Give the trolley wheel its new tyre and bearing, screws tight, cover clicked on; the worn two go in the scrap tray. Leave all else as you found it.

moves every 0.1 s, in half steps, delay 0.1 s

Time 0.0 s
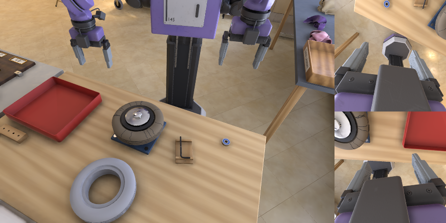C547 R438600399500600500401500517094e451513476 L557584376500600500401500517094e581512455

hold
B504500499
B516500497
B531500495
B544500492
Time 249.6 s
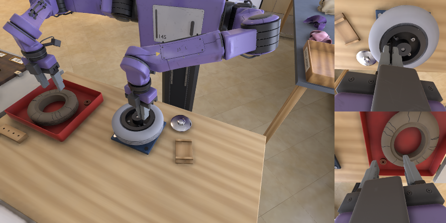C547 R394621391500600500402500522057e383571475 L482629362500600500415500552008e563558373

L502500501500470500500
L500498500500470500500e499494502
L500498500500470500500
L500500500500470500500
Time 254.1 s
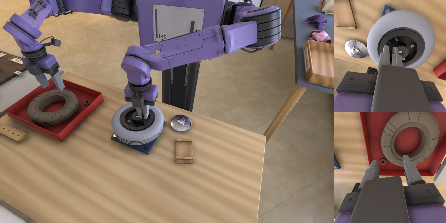C547 R394621391500600500402500522057e383571475 L482629362500600500402500522008e563554374

L503500500500456500500
L503498500500454500500
L503498502500454500500e498484506
L502498504500456500500
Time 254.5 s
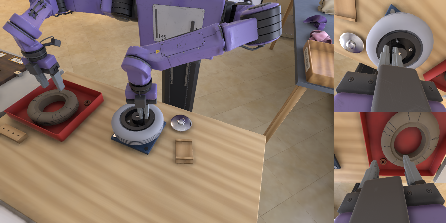C547 R394621391500600500402500522057e383571475 L483629362500600500400500500008e563552375

L502500504500458500500
L502500504500462500500
L503500502500472500500
L504500505500482500500
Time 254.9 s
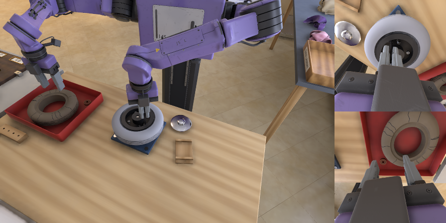C547 R394621391500600500402500522057e383571475 L483629363500600500403500477008e562549376

L504498505500488500500
L502498504500492500500
L503500502500492500500
L503500502500494500500e507502497
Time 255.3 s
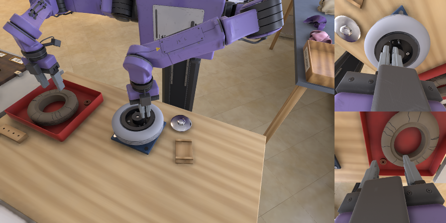C547 R394621391500600500402500522057e383571475 L483629363500600500405500470008e562548376

L502500504500494500500
L502500504
L502500504500496500500
L502500504500496500500
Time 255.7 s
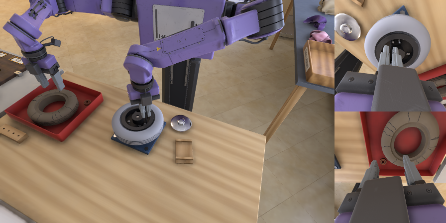C547 R394621391500600500402500522057e383571475 L484629364500600500405500467008e563548376

L502498504
L502498504500496500500
L503500502
hold
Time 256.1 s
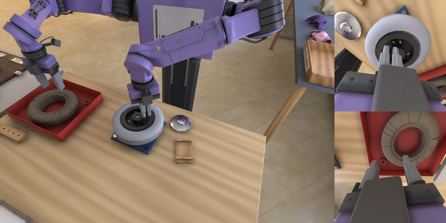C547 R394621391500600500402500522057e383571475 L484629364500600500406500466008e563548376

L502500501
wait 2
L502500501
L502500504
hold
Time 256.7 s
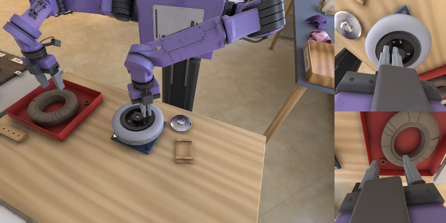C547 R394621391500600500402500522057e383571475 L484629365500600500406500465008e563547376

L502500504
L502500504
L502500504
L502500504
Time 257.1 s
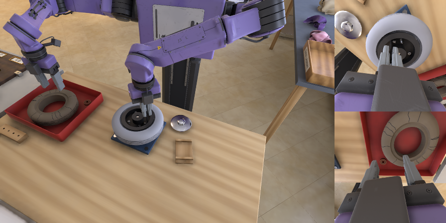C547 R394621391500600500402500522057e383571475 L484629365500600500406500465008e563547376

L502500504
L501498506
hold
L501498506
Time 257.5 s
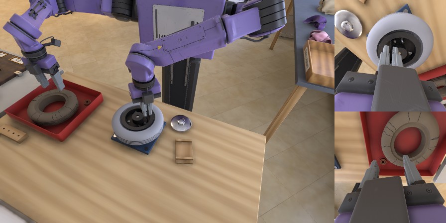C547 R394621391500600500402500522057e383571475 L485629366500600500406500465008e563547376

L499500504
L499500504
hold
hold
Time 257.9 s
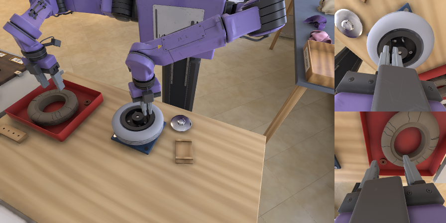C547 R394621391500600500402500522057e383571475 L484629367500600500406500465008e563546376

hold
hold
L502500501500512500500
L500500503500524500500
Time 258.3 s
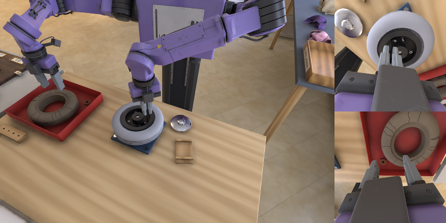C547 R394621391500600500402500522057e383571475 L484629367500600500406500465008e563546377

L500500503500534500500e507516493
L500500503500538500500
L501500506500540500500
L501500506500540500500
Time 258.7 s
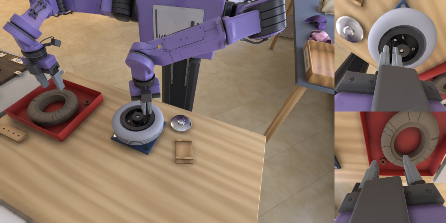C547 R394621391500600500402500522057e383571475 L484629367500600500402500482008e564548376

L501500506500540500500
L499500504500538500500e507516493
L500500503500536500500
L500500503500532500500
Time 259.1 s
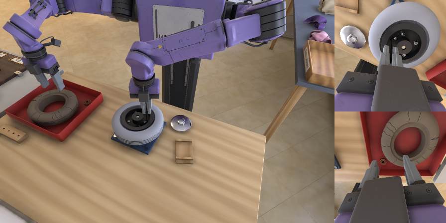C547 R394621391500600500402500522057e383571475 L484629368500600500400500504008e565550375

L499498504500524500500
hold
L499500504
L499500504
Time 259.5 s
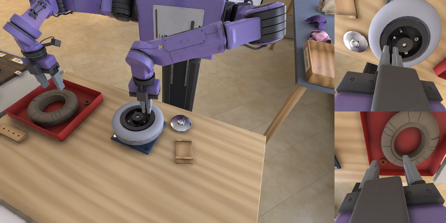C547 R394621391500600500402500522057e383571475 L484629369500600500401500516008e565551374

hold
hold
hold
hold
L499500502
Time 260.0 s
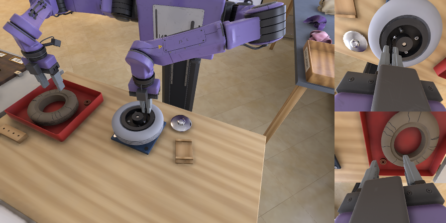C547 R394621391500600500402500522057e383571475 L484629369500600500401500517008e565551374

hold
L498500503
hold
L499500504
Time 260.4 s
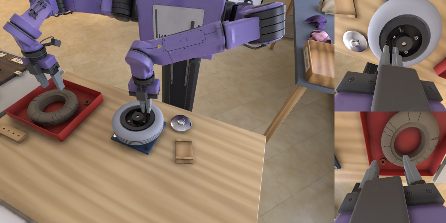C547 R394621391500600500402500522057e383571475 L484629369500600500401500517008e565551374

hold
L502498501
L505498496
L503498492502494501500
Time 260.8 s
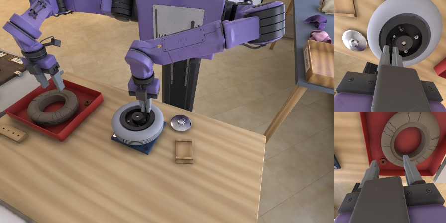C547 R394621391500600500402500522057e383571475 L484629370500600500401500517008e565551375

L501498488502490501500
L499500487500486500500
L497500488500484500500
L494500488500482500500e494502501
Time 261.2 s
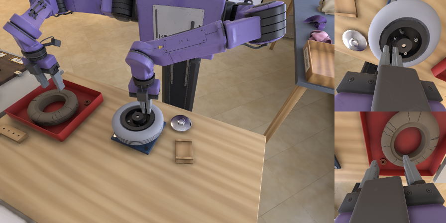C547 R394621391500600500402500522057e383571475 L484629368500600500401500511008e565551375

L492498487499480502500e493504500
L491500489499480502500
L491500489500480500500
L490500493500478500500
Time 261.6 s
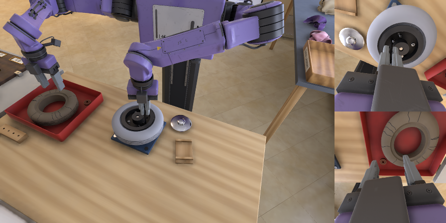C547 R394621391500600500402500522057e383571475 L483628366500600500400500501008e564551375

L491500496500478500500
L491500499500478500500
L491500499500478500500
hold
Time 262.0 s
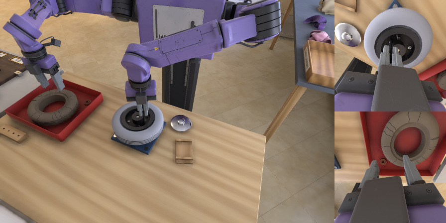C547 R393621391500600500402500522057e383571475 L481629365500600500401500489008e562550375

hold
L497500500
hold
hold
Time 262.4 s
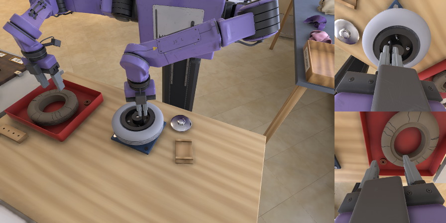C547 R394621391500600500402500522057e383571475 L481629365500600500401500484008e561550376

hold
L502500501500522500500
L503500500500546500500e509520491
L504500498500564500500
L504498498500572500500
